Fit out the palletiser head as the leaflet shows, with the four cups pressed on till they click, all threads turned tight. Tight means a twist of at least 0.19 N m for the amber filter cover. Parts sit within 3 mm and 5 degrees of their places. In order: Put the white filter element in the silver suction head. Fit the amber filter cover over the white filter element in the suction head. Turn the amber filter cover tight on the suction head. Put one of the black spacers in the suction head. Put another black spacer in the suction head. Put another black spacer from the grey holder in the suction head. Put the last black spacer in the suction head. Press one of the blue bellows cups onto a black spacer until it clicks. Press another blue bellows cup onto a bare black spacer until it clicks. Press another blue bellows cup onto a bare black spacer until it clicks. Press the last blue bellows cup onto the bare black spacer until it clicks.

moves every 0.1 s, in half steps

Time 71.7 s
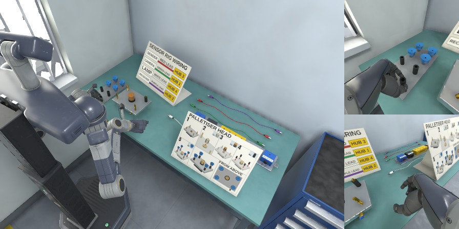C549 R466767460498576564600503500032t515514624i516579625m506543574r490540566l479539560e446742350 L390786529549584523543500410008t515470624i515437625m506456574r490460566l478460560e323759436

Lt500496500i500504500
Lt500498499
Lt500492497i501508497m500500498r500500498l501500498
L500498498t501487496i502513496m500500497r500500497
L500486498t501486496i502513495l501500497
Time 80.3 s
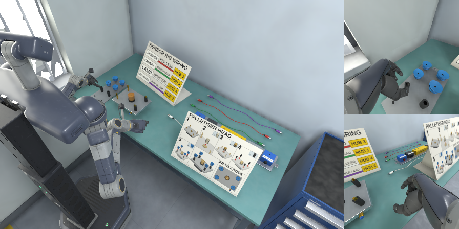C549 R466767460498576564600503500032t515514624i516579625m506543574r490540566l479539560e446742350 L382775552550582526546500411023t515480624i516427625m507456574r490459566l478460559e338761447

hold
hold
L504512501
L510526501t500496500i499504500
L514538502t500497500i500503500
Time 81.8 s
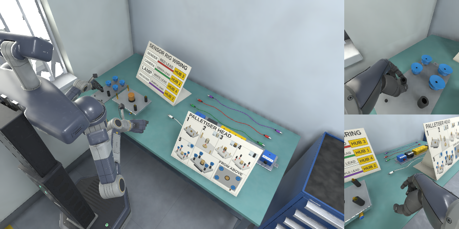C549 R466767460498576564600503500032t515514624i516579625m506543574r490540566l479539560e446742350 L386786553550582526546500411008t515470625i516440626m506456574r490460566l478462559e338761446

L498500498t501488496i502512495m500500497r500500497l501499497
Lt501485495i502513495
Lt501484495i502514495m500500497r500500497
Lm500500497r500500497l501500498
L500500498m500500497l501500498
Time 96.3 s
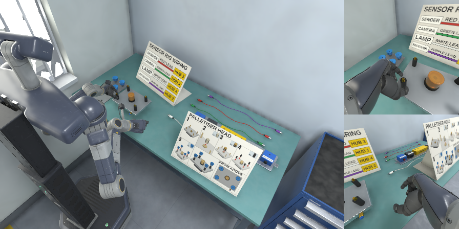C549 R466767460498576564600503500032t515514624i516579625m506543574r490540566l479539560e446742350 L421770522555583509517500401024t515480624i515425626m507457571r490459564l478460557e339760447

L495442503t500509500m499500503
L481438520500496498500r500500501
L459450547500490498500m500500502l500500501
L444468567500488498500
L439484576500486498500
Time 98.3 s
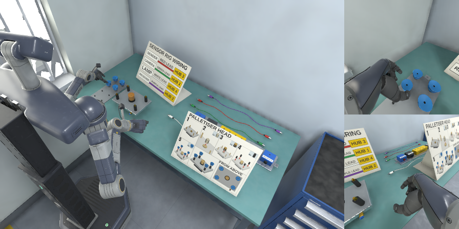C549 R466767460498576564600503500032t515514624i516579625m506543574r490540566l479539560e446742350 L393774565553581526544500410037t515489624i515417626m506457574r490460566l479461560e349758458

hold
L502512502
L507526505t500496500i500504500
L511538506t501495500i501505500
L513544506t501484498i501515498m500500497r500500498l500500498
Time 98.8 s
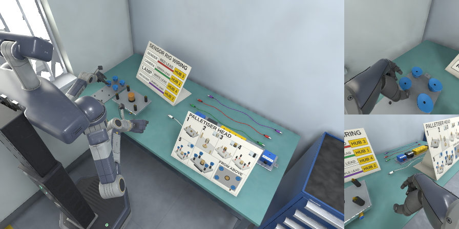C549 R466767460498576564600503500032t515514624i516579625m506543574r490540566l479539560e446742350 L395781567553581526544500410031t515485624i515421626m506457574r490460566l479461560e350758458

L510536503t500496500i500505500m500500501r500500501l500499500
L504520501t500497500i500505500m500500501r500500501
L500510498t500495500i501507500m500500501r500500501
Lt502478495i503523494m500500497r500500497l500500498
Lt503463487i505535486
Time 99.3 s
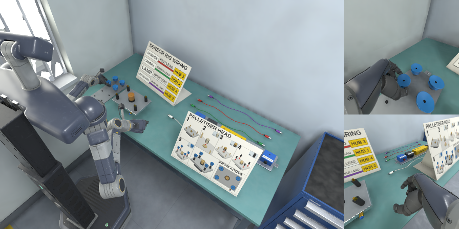C549 R466767460498576564600503500032t515514624i516579625m506543574r490540566l479539560e446742350 L396785567553581526544500410020t516478624i516430625m506457572r490460565l479460559e350758458

Lt504462485i505536484m500500497
Lt504461485i506537484m500500497r500500497l501499498
Lm500500497l501499498
Lm500500497r500500497l501499498
Lm500500497r500500497l500500498
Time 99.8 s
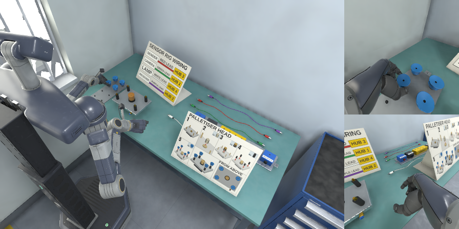C549 R466767460498576564600503500032t515514624i516579625m506543574r490540566l479539560e446742350 L396785567553581526544500410019t516477624i514430625m506457568r490460561l479459555e350758458

L498496500
L498486500m500500497r500500497l500500498
L500472500
L503452496m500499498r500499498l500499498
L509434491
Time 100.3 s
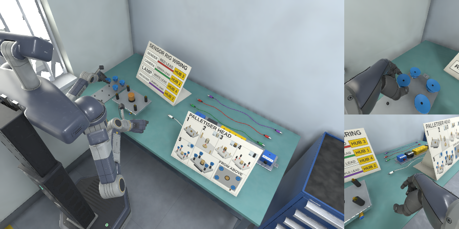C549 R466767460498576564600503500032t515514624i516579625m506543574r490540566l479539560e446742350 L396777567553581526544500410019t516477624i514430625m506456564r491459557l479459552e351758459

L527426478500502500500
L547430464500506500500t503461484m500499499r499499499l500499499
L563442456500506500500
L571450451500506500500
L574460448498506500500r500498499
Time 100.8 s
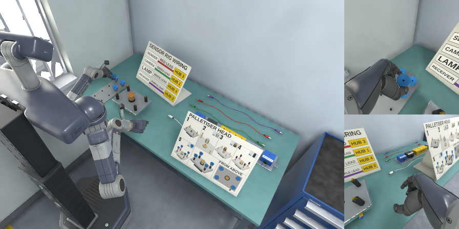C549 R466767460498576564600503500032t515514624i516579625m506543574r490540566l479539560e446742350 L412761556554581523539500408019t515477624i514430625m506455563r490458556l478458551e356756460

L576466446498508500500
L578472444500508500500
L578476444500508498500
L578480444500508498500
L578482444500508500500
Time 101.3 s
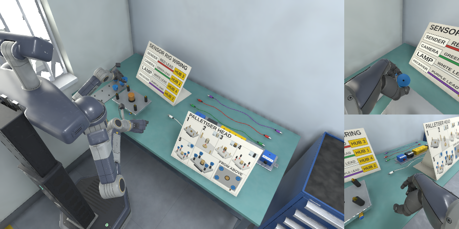C549 R466767460498576564600503500032t515514624i516579625m506543574r490540566l479539560e446742350 L435754541556581519533500405019t515477624i514430625m506455563r490457556l478458551e363754460

L578484444500508500500
L579488442500508500500
L579490442500508500500
L578494444500506500500
L572498449500506500500
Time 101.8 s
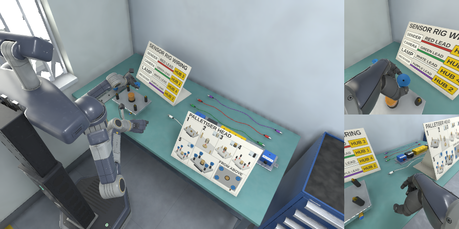C549 R466767460498576564600503500032t515514624i516579625m506543574r490540566l479539560e446742350 L457752525556581516526500404019t515477624i514430625m506455563r490457556l478458551e373749459

L565500453t502462484i507538483
L552506461498504498500
L538510471
L521512483
L507514493
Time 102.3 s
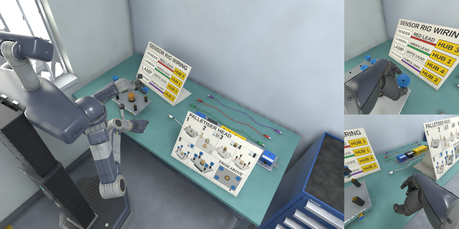C549 R466767460498576564600503500032t515514624i516579625m506543574r490540566l479539560e446742350 L469755517557581514524500403019t512476624i516430625m506455563r490457556l478458551e379746458

L498510498t507462485
hold
hold
L498498500
hold
hold
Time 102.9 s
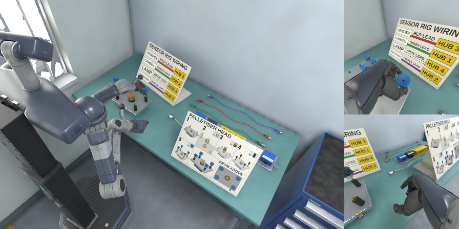C549 R466767460498576564600503500032t515514624i516579625m506543574r490540566l479539560e446742350 L469755517557581514524500403019t513477624i516430625m506455563r490457556l478458551e378746458

hold
hold
L496498499
hold
L496498499
Lt507462484
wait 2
L496500499
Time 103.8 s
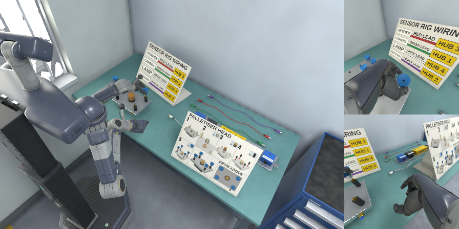C549 R466767460498576564600503500032t515514624i516579625m506543574r490540566l479539560e446742350 L469755517557581514524500403019t515477624i516430625m506455563r490457556l478458551e378746458

L496502497500500498500
L496506497
L498508498
L498510500498500498500
L498508500
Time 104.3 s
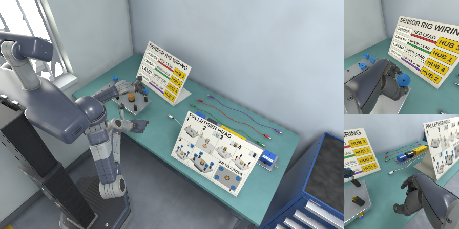C549 R466767460498576564600503500032t515514624i516579625m506543574r490540566l479539560e446742350 L469758517559580513524498403019t515477624i516430625m506455563r490457556l478458551e377747457

L496508499500500500500
L496508499
L498508500
L498510500
L496510499
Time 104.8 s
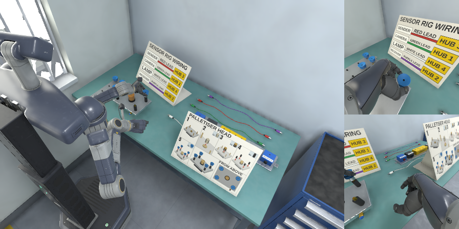C549 R466767460498576565600503500032t515514624i516579625m506543574r490540566l479539560e446742350 L469760517559580514524499403019t516476624i516430625m506455563r490457556l478458551e376747457

hold
hold
hold
L498508500
L496512499
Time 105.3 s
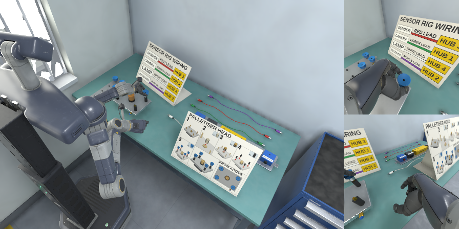C549 R466767460498576565600503500032t515514624i516579625m506543574r490540566l479539560e446742350 L469760517559580514524499403019t517476624i516430625m506455563r490457556l478458551e376747457

L496514499
L496516497
L496518497
L496522497
L498524500
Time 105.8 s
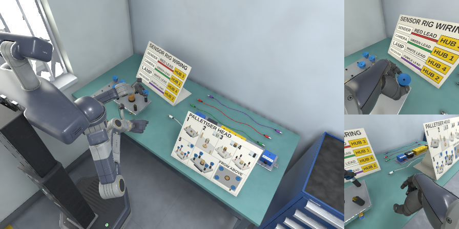C549 R466767460498576565600503500032t515514624i516579625m506543574r490540566l479539560e446742350 L469761517559579514524499403019t519476624i516430625m506455563r490457556l478458551e376748457

L498526498
L496526497t500463485
hold
hold
L498506500t498469489i504532488
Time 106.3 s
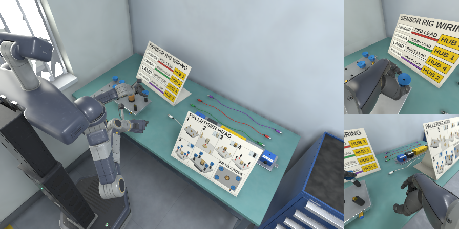C549 R466767460498576565600503500032t515514624i516579625m506543574r490540566l479539560e446742350 L468762517559579514524500403019t519476624i516430625m506455563r490457556l478458551e375748457

L498496500t497473491i504528490
L500494500t496476493i501525492
Lt499478494i497522493
Lt502479495i499521494
Lt504480495i502519495
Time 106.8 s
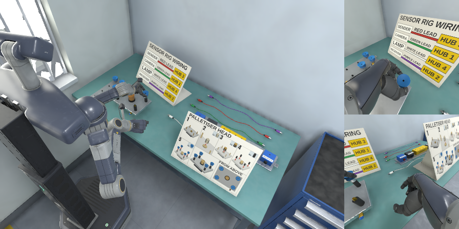C549 R466767460498576565600503500032t515514624i516579625m506543574r490540566l479539560e446742350 L469761517558580513524499403020t513478624i515430625m506455563r490457556l478458551e376748457

Lt504481495i502518495
L496502497t503481496
L498504498t502486497i502513497
L498506500t500495499i500505499
Lt499501500i500499500
